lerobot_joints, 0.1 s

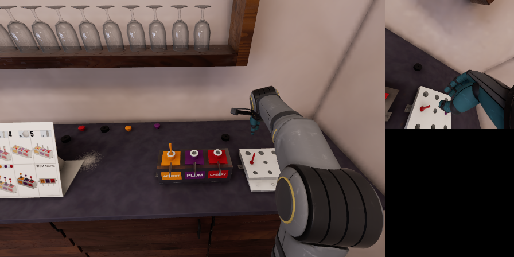R joints 4 9 -5 93 -17 44 28, 540 -97 234, 0 -2 -100, 89 -47 1, 20, tips 13 23 104, 18 56 106, 3 56 105. Torso joints 578. Base. Camera 25 155 662, 78 -3 -63, -4 -100 0
{"j1.pos": 4.1, "j2.pos": 9.0, "j3.pos": -4.5, "j4.pos": 93.0, "j5.pos": -17.4, "j6.pos": 43.7, "j7.pos": 27.8, "grip.pos": 25, "thumb_x.pos": 12.8, "thumb_y.pos": 22.9, "thumb_z.pos": 104.3, "index_x.pos": 17.7, "index_y.pos": 55.6, "index_z.pos": 105.7, "middle_x.pos": 3.2, "middle_y.pos": 55.6, "middle_z.pos": 105.0, "t1.pos": 578.2, "forward.pos": 0.0, "left.pos": 0.0, "turn_left.pos": 0.0}

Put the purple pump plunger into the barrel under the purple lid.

{"j1.pos": 13.0, "j2.pos": 13.8, "j3.pos": -6.4, "j4.pos": 87.4, "j5.pos": -7.5, "j6.pos": 42.3, "j7.pos": 13.4, "grip.pos": 25, "thumb_x.pos": 12.8, "thumb_y.pos": 22.5, "thumb_z.pos": 104.3, "index_x.pos": 17.7, "index_y.pos": 55.8, "index_z.pos": 105.7, "middle_x.pos": 3.2, "middle_y.pos": 55.5, "middle_z.pos": 105.1, "t1.pos": 578.1, "forward.pos": 0.0, "left.pos": 0.0, "turn_left.pos": 0.0}
